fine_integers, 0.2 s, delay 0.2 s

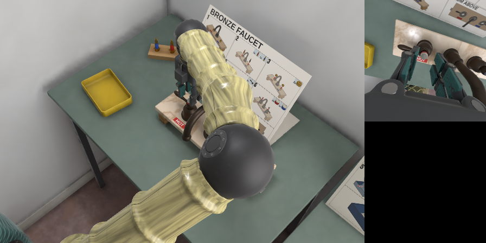R 705 -356 191, 0 0 -100, -50 -87 0, 36. Camera -13 -563 1129, 54 18 -82, 29 -96 -1
70547,-35595,19126,30349,-8045,87,3588

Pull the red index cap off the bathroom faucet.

70629,-35509,18000,30336,-8112,83,3530
